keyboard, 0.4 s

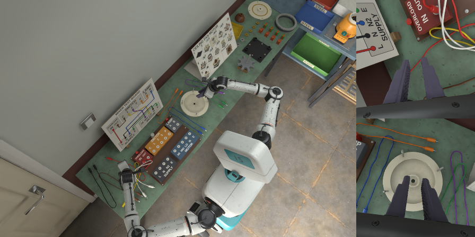R 215 1654 868, -38 91 17, 41 0 91, 23. L -230 1708 413, -16 85 51, 46 52 -72, 23. Base. Camera 1825, 4 92 39, 100 -5 0

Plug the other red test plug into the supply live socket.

L> a31 f16 w20 k14 e14 j25
